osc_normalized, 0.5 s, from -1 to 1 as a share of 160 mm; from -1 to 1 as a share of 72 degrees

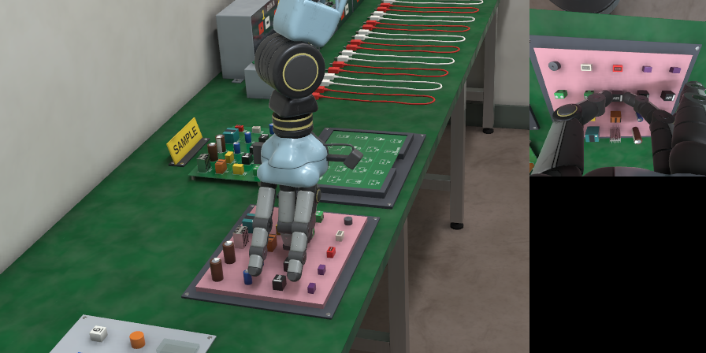R 518 326 29, -1 5 -100, -19 98 5, 15, tips 0 -21 176, 30 114 166, 0 18 178, -30 114 166. Camera -110 1329 736, 50 -74 -45, -85 -52 -9

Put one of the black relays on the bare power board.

[0.020, -0.156, 0.245, 0.000, 0.000, 0.000, 1.00, 0.000, 0.000, 0.000, 0.000, -0.007, 0.003, 0.000, 0.000, 0.000, 0.000, -0.008, 0.009]
